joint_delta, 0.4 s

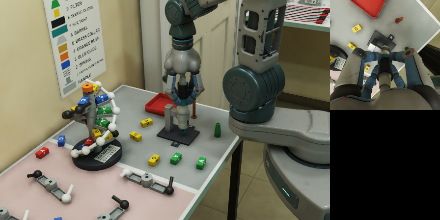R joints 28 31 -9 135 0 54 172, 334 -288 145, 0 0 -100, -63 78 0, 32, tips 0 -25 156, 25 0 157, 0 26 157, -26 0 156. Torso joints 549. Base. Camera 563 723 727, -14 -84 -52, -98 19 -3

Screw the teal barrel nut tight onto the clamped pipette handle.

R446587519480497500499485t500517492i472500484m500471484r528500485 B500500500
